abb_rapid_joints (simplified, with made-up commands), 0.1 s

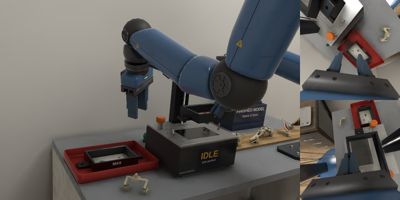R joints -10 -5 110 33 -92 114, 416 -34 182, 9 56 -82, 99 -16 0, 6. L joints 0 11 97 12 -98 27, 538 171 183, 17 -20 -96, -39 88 -26, 44. Torso joints 818. Base. Camera -119 660 420, 75 -61 -24, -61 -79 7
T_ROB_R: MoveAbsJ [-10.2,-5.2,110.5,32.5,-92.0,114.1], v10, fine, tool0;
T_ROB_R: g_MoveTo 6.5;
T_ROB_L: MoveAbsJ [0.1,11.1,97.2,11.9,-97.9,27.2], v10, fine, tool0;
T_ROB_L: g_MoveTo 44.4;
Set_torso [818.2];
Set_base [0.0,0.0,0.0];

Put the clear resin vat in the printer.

T_ROB_R: MoveAbsJ [-14.6,-4.0,107.5,31.7,-87.8,116.7], v300, fine, tool0;
T_ROB_R: g_MoveTo 0.0;
T_ROB_L: MoveAbsJ [-1.6,10.2,99.1,9.5,-97.3,23.4], v100, fine, tool0;
Set_base [-0.1,0.1,0.0];
